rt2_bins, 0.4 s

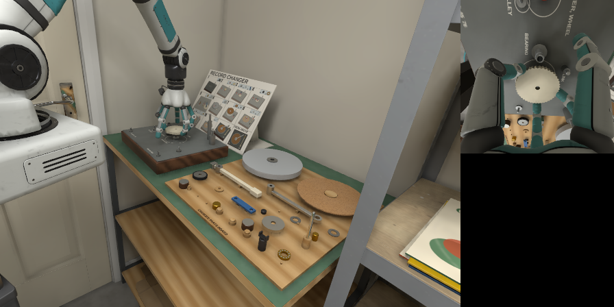R 601 88 93, 0 0 -100, 32 -95 0, 72, tips 0 -43 146, 89 -29 145, 26 35 146, -27 37 147, -89 -29 145. Base. Camera -137 -542 436, 81 43 -41, 50 -86 8

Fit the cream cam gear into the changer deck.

0 127 128 126 128 128 128 163 128 128 128 128 128 128 128 128 128 128 128 128 128 128 128 128 128 128
